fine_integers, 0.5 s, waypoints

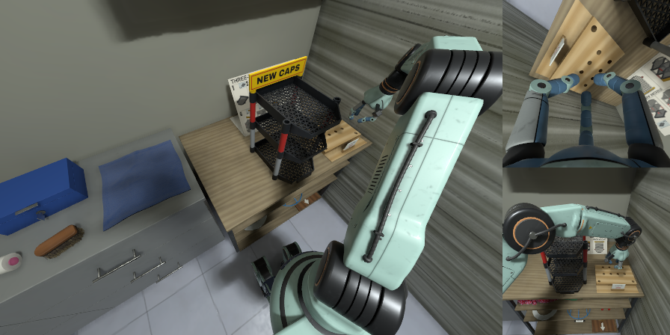R 418 -478 215, 25 4 -97, 92 29 25, 26, tips 0 -21 147, 19 11 146, -18 11 147. Base. Camera 41 182 691, 53 -22 -82, -39 -92 0
41803,-47843,21473,17502,23704,2669,2634,0,-2078,14665,1861,1086,14642,-1838,1054,14660,0,0,0

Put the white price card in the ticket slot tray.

38821,-52864,10476,19556,22239,2810,2674,0,-2076,14669,1903,1060,14605,-1892,1104,14662,1,1,-1
